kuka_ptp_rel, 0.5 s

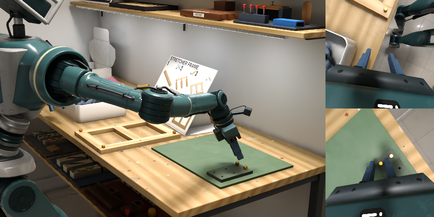R joints 63 71 -72 84 -117 66 51, 525 -525 863, 34 -24 -91, -56 -83 0, 28. L joints 11 88 -24 125 -77 67 -60, 322 293 889, 0 -42 -91, -100 -1 0, 50. Torso joints 369. Base. Camera -669 -1429 1445, 66 70 -28, 73 -68 1

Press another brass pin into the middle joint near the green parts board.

R: PTP_REL {A1 -0.78, A2 -0.26, A3 -0.28, A4 -0.31, A5 -0.48, A6 -0.82, A7 0.91}
